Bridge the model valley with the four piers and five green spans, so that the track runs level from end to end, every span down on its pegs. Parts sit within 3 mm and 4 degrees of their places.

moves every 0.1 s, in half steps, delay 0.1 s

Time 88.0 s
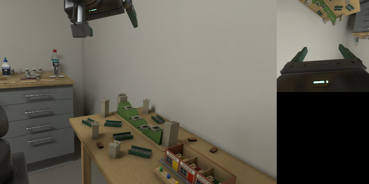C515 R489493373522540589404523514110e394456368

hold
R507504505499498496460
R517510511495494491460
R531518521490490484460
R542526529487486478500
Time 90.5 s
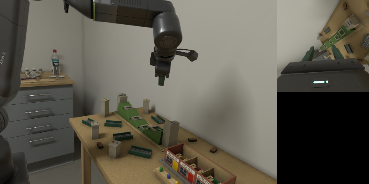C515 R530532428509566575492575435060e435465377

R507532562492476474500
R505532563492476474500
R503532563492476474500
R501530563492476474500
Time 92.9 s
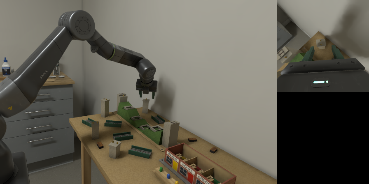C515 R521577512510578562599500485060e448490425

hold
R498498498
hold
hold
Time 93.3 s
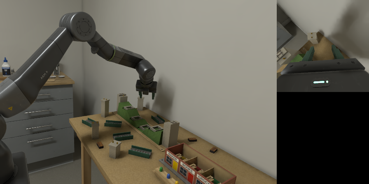C515 R521578513510577563599500485060e448490425

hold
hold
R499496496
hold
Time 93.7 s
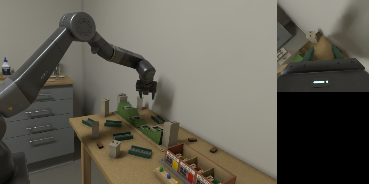C515 R521578513510577563599500485060e448490426

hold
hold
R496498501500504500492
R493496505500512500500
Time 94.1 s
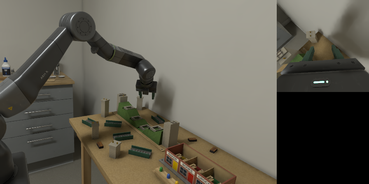C515 R521578512510577562599500484060e448490425

R491494509500522500500
R490492513498530500500
R489492517498534500500
R487492518498536500500
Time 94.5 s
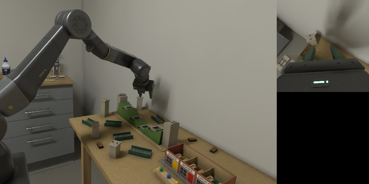C515 R519577515521578559594500467052e444488427

R485492516498538500500
R485492516500538500500
R487492516500538502500
R488492514498538502500
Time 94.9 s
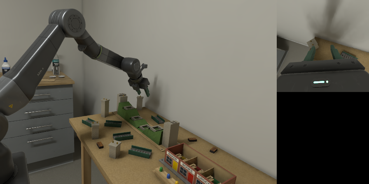C515 R516576519536579550581500442052e437487431

R486492514498538500500
R485492516500538500500
R486490514500538502500
R486490512500538502500
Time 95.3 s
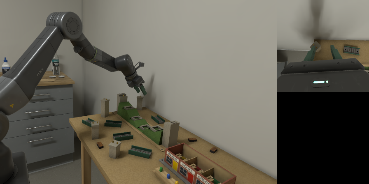C515 R513574523548580537561500421052e432489436

R484492514500538502500
R484492514500538502500
R484492514500538500500
R484492512500538500500
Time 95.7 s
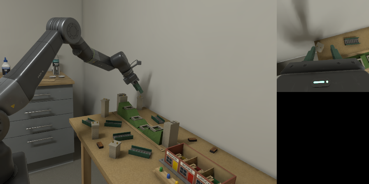C515 R510573527555581521536500407052e429494442

R484492512500536502500
R486494512500536502500
R486498514500536502500
R488502512500536502500
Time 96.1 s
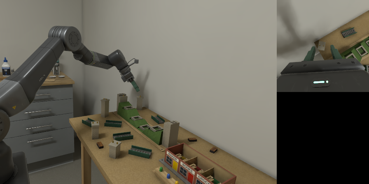C515 R506572530558582505508500400052e427501449

R493508507502530502500
R501514504500522500500
R510520499500514500500
R514526498500506500500
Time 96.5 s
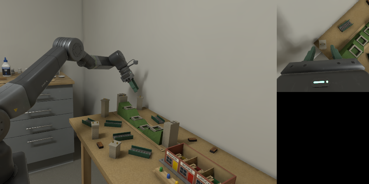C515 R506574532557582493488500401052e428512457

R511516496
R505506497
hold
hold
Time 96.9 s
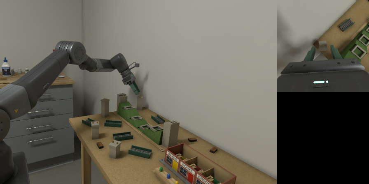C515 R508578532556582492486500401052e429516458

hold
R504508499
R510522498
R519534497502498500500
R523540495
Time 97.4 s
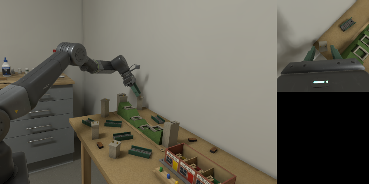C515 R509581532556582492486500401052e430518459

R519532493
R513520496500500500460
R507508497500500500460
R503504496500500500460
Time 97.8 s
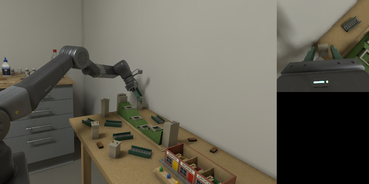C515 R513588532556582493487500401052e433521459

hold
hold
R500496498500500500466
hold
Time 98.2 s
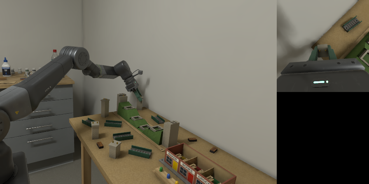C515 R513588532556582493487500401031e433522460

hold
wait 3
R498486498
R499472494
R497460479500494500500
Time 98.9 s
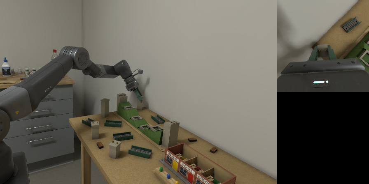C515 R514587532556582493487500401031e433522460

R498456459500484500500
R498450435500474500500
R497450415500468500500
R494454402502464500500
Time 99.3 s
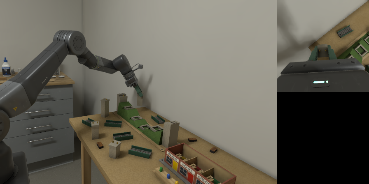C515 R513577522557582501502500400031e431505451

R493458400500462500500
R493462400500462502500
R492466402500464502500
R492478402500464500500
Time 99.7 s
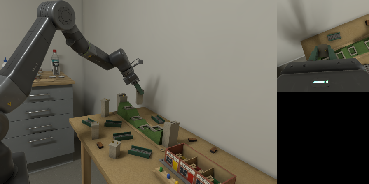C515 R512568500554582518531501405031e428482429

R491492408498466500500
R493518424498472500500
R496540445500478500500
R498548469500488502500
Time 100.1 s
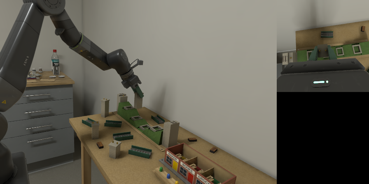C515 R510569482549582530552500415031e426471413

R498542488
R499526496
hold
hold
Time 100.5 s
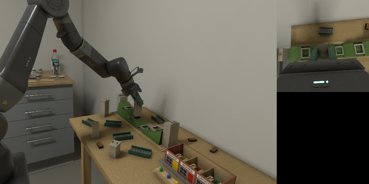C515 R510577480547582531555500417031e428472413

R498498498
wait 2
R498508498
R498516498502500500500
R498520498
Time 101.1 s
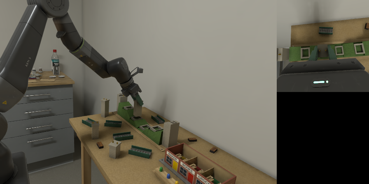C515 R510578479547582531555501416031e429473414

R498518498
R498516498
R498514498
hold
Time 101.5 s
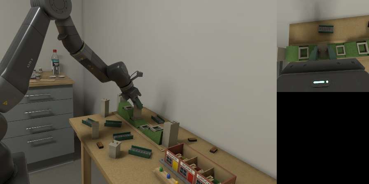C515 R510582479547582532555501417031e430474415

R498502498500500500500
hold
hold
R498500498500500500521
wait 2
R498498498
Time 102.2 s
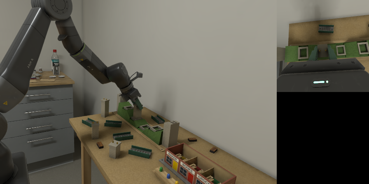C515 R510583479547582533555501417031e431474416

R498486498
R498468500
R490446501500498500500
R477432503500494500500
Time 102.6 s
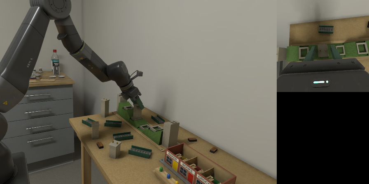C515 R510580479547582533555501417052e429473414

R450436509498488502500
R425454515498482502500
R408476519498476502500
R400494520497474504500
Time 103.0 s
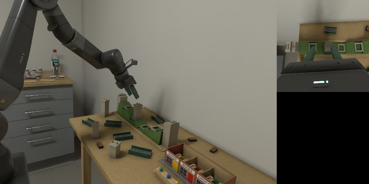C515 R502568481544583535561501420052e420467407

R398508519495474503500
R398514519495474503500
R402516520497476504500
R411516517498478502500
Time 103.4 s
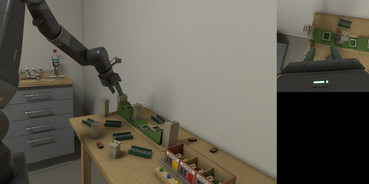C515 R478568486534585541576500436052e412464404

R429516514498482502500
R450514511498488502500
R474514508500492502500
R493514507
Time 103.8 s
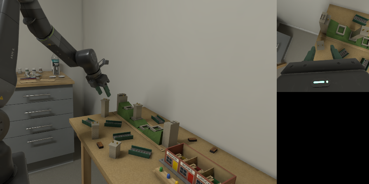C515 R462572490528586543584500446052e407463404

R501510504
hold
hold
hold
